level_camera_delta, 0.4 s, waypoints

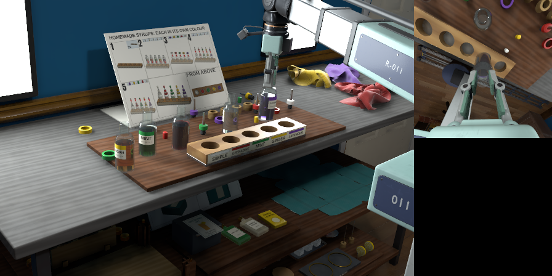R 198 394 1364, -1 100 0, 36 1 93, 24. Base. Camera 588, 2 39 92, 100 -5 0

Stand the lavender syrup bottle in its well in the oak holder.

R563510547500527499476
